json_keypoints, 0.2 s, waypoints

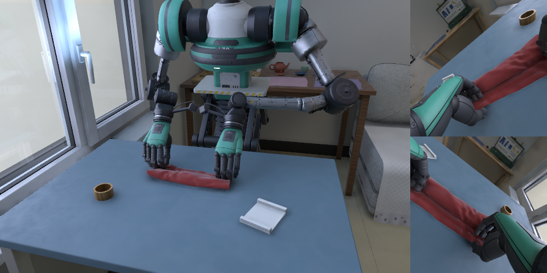R 383 -138 13, 0 5 -100, 100 0 0, 15, tips 16 34 122, 21 63 124, 4 66 124, -12 63 121, -28 65 109. L 394 62 15, 0 -3 -100, -100 -1 0, 23, tips 15 -28 124, 21 -65 125, 4 -65 125, -12 -66 122, -28 -68 109. Base. Camera 1180 264 478, -88 -29 -39, -30 95 -3
{"right": {"points": [383.4, -143.6, 133.3, 365.2, -137.5, 13.5, 400.6, -137.7, 13.4], "thumb": [16.0, 34.1, 122.1], "index": [21.1, 63.4, 124.1], "middle": [4.0, 65.6, 123.5], "ring": [-12.4, 62.6, 121.2], "little": [-27.8, 65.1, 109.2]}, "left": {"points": [394.3, 65.2, 134.5, 373.0, 61.4, 14.6, 415.6, 61.7, 14.6], "thumb": [15.2, -27.5, 124.3], "index": [20.7, -65.3, 125.3], "middle": [3.6, -65.0, 124.7], "ring": [-12.2, -66.0, 122.1], "little": [-27.7, -68.1, 109.3]}, "base": [0.0, 0.0, 0.000]}

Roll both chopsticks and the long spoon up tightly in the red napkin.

{"right": {"points": [383.8, -143.8, 130.2, 368.2, -137.7, 10.6, 396.5, -137.8, 10.2], "thumb": [15.8, 42.0, 120.9], "index": [21.1, 58.2, 123.6], "middle": [4.0, 62.7, 123.8], "ring": [-12.4, 62.2, 121.3], "little": [-27.9, 62.4, 109.2]}, "left": {"points": [394.8, 65.6, 131.1, 376.2, 62.1, 11.3, 411.2, 62.3, 11.0], "thumb": [15.2, -32.5, 124.3], "index": [20.8, -61.3, 125.2], "middle": [3.5, -61.0, 125.7], "ring": [-12.2, -60.0, 122.1], "little": [-27.7, -63.1, 109.3]}, "base": [-0.8, -0.3, 0.000]}
